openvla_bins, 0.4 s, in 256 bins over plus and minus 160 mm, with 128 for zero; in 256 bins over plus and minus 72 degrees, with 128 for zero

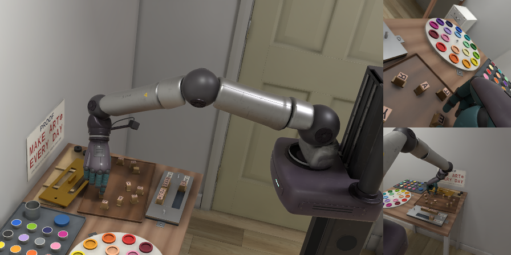R -267 176 1533, -15 85 50, 15 52 -84, 12, tips 15 28 125, 16 66 126, 7 44 74, -10 40 66, -21 39 60. Base. Camera 1005, 14 -85 -51

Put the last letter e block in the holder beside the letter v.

127 134 132 128 128 128 9 128 133 128 128 124 128 128 128 128 128 128 128 128 128 128 128 128 128
